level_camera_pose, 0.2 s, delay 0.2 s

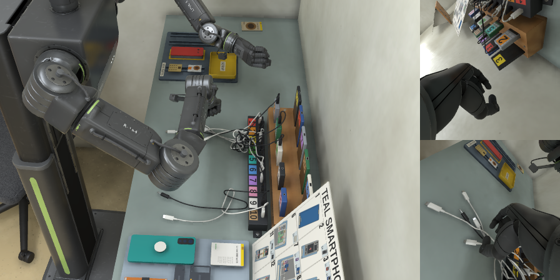R -10 1038 1113, 3 99 -15, 23 14 96, 10, tips 15 23 91, 14 55 92, 6 37 62, -8 34 55, -18 33 50. L 192 918 1272, 98 14 12, -12 0 99, 6, tips 14 -26 90, 15 -53 92, 5 -37 62, -9 -34 55, -18 -32 50. Base. Camera 1109, 0 71 71, 100 0 0
R498760528503599485523514596010t500500500i500500500m500500500r500500500l500500500 L548729568598514512488500599006t500500500i500500500m500500500r500500500l500500500 B500500500

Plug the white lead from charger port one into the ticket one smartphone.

R497767527510590458510541590006t500504498i501496498l500500499 Li500500499r500500499l501500499
